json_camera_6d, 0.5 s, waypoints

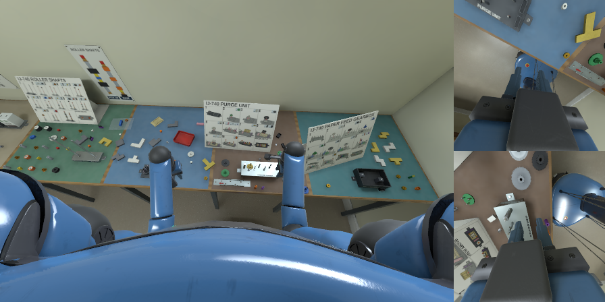R 270 109 854, 1 50 87, -6 87 -49, 30. L -249 128 809, 0 49 87, 97 -22 13, 33. Base. Camera 1726, 0 -50 -87
{"right": {"position": [0.270, 0.109, 0.854], "rotation": [0.998, 0.044, -0.034, -0.056, 0.868, -0.494], "gripper": 0.030}, "left": {"position": [-0.249, 0.128, 0.809], "rotation": [-0.254, -0.841, 0.478, 0.967, -0.220, 0.127], "gripper": 0.033}, "base": [0.000, 0.000, 0.000]}

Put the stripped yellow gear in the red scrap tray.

{"right": {"position": [0.136, 0.055, 0.893], "rotation": [0.998, 0.048, -0.030, -0.056, 0.868, -0.494], "gripper": 0.030}, "left": {"position": [-0.249, 0.128, 0.809], "rotation": [-0.254, -0.841, 0.478, 0.967, -0.220, 0.126], "gripper": 0.034}, "base": [0.000, 0.000, 0.000]}
